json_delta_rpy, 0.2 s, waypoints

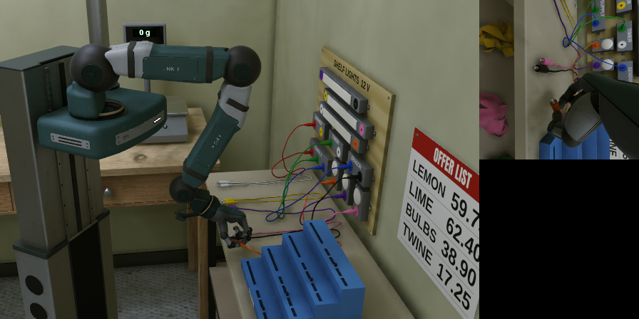R 380 161 27, 55 -22 -80, 39 92 2, 0, tips 18 35 105, 19 57 108, 6 44 64. Base. Camera 879 -1002 854, -37 83 -41, 91 41 2

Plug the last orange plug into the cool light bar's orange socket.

{"arm": {"position": {"x": -11.3, "y": 52.1, "z": 3.7}, "rotation": {"roll": 5.3, "pitch": 8.8, "yaw": -1.4}, "grip": 0.01, "thumb": {"thumb_x": 0.7, "thumb_y": 6.3, "thumb_z": -2.8}, "index": {"index_x": 1.5, "index_y": -9.0, "index_z": -5.3}, "middle": {"middle_x": 0.0, "middle_y": 1.0, "middle_z": -0.7}}, "base": {"forward": 0.2, "left": 0.0, "turn_left": 0.0}}
